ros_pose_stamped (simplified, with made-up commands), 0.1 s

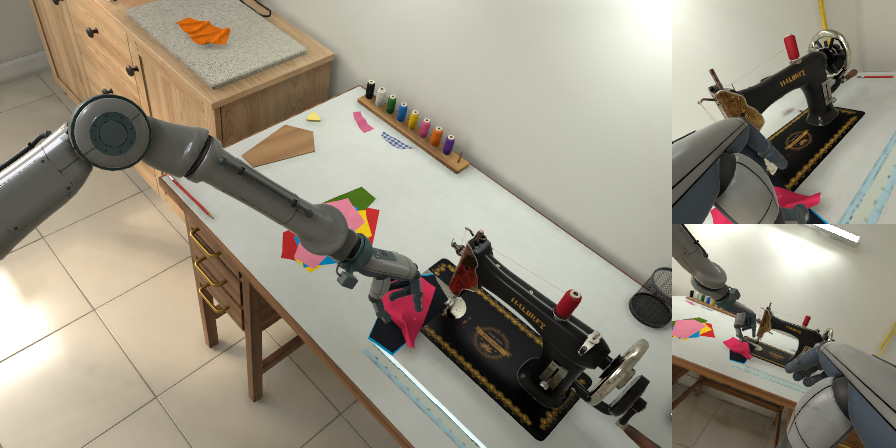R 483 -55 950, 13 45 -89, 86 40 32, 93, tips 15 -10 122, 21 103 119, 4 105 123, -13 105 119, -28 101 98. L 722 256 860, 21 -35 -91, -98 -13 -17, 24, tips 15 -18 122, 15 -77 123, 7 -37 87, -8 -31 78, -18 -32 70. Camera 441 -233 1671, 18 64 -75, 98 -17 9
right_pose: {position: {x: 0.4835, y: -0.0555, z: 0.9500}, orientation: {x: -0.497, y: -0.834, z: -0.231, w: 0.062}}
right_gripper: {position: 0.0931}
right_thumb: {thumb_x: 0.0148, thumb_y: -0.0097, thumb_z: 0.1220}
right_index: {index_x: 0.0213, index_y: 0.1034, index_z: 0.1191}
right_middle: {middle_x: 0.0039, middle_y: 0.1051, middle_z: 0.1229}
right_ring: {ring_x: -0.0126, ring_y: 0.1054, ring_z: 0.1195}
right_little: {little_x: -0.0284, little_y: 0.1015, little_z: 0.0984}
left_pose: {position: {x: 0.7216, y: 0.2558, z: 0.8601}, orientation: {x: 0.727, y: -0.655, z: 0.198, w: 0.060}}
left_gripper: {position: 0.0241}
left_thumb: {thumb_x: 0.0148, thumb_y: -0.0178, thumb_z: 0.1224}
left_index: {index_x: 0.0148, index_y: -0.0770, index_z: 0.1233}
left_middle: {middle_x: 0.0067, middle_y: -0.0368, middle_z: 0.0871}
left_ring: {ring_x: -0.0085, ring_y: -0.0313, ring_z: 0.0779}
left_little: {little_x: -0.0184, little_y: -0.0320, little_z: 0.0701}

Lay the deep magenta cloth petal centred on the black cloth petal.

right_pose: {position: {x: 0.4833, y: -0.0557, z: 0.9502}, orientation: {x: -0.497, y: -0.834, z: -0.231, w: 0.061}}
left_pose: {position: {x: 0.6896, y: 0.2406, z: 0.8903}, orientation: {x: 0.729, y: -0.646, z: 0.227, w: 0.002}}
left_gripper: {position: 0.0240}
left_thumb: {thumb_x: 0.0147, thumb_y: -0.0175, thumb_z: 0.1224}
left_index: {index_x: 0.0147, index_y: -0.0773, index_z: 0.1233}
left_middle: {middle_x: 0.0066, middle_y: -0.0364, middle_z: 0.0866}
left_ring: {ring_x: -0.0085, ring_y: -0.0308, ring_z: 0.0771}
left_little: {little_x: -0.0181, little_y: -0.0322, little_z: 0.0706}
